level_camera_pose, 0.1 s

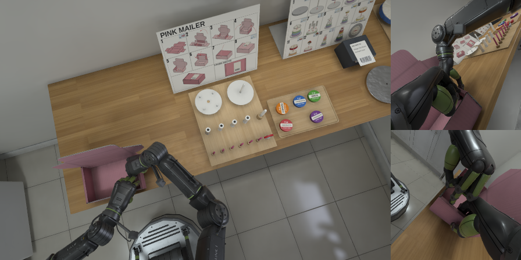R -236 1016 56, -1 100 0, -94 -1 -34, 6, tips 14 38 123, 21 60 125, 4 59 124, -12 61 121, -27 59 109. L -235 965 5, 17 89 42, -32 45 -83, 0, tips 21 -44 81, 17 -49 125, 6 -44 74, -10 -40 66, -22 -39 60. Base. Camera 1050, 0 97 22, 100 0 0
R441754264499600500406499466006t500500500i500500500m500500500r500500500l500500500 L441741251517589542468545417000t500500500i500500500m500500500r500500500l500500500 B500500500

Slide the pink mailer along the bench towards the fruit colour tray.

R441755264499600500406499465000t501504499i500498499m500497499 L440740252514591539467541415000i501505498
